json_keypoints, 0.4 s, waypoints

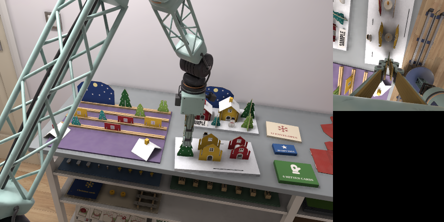R 642 -360 101, 0 0 -100, -99 -14 0, 7. Camera -255 -398 857, 81 12 -57, 18 -98 5
{"arm": {"points": [642.3, -359.5, 221.4, 655.2, -357.9, 101.4, 628.8, -361.6, 101.4]}}

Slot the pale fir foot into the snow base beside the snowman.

{"arm": {"points": [647.0, -356.9, 272.1, 665.0, -354.8, 152.1, 628.7, -359.7, 152.1]}}
